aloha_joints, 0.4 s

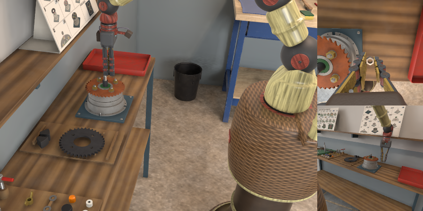R joints 14 37 24 65 2 55 -18, 703 -138 107, 0 0 -100, 5 -100 0, 18. Torso joints 247. Base. Camera 373 1166 800, 7 -84 -54, -99 -12 6
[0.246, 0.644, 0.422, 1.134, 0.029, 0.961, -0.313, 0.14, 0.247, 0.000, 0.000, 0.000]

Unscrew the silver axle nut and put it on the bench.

[0.288, 0.749, 0.441, 1.081, 0.031, 0.885, -0.302, 0.10, 0.247, 0.000, 0.000, 0.000]
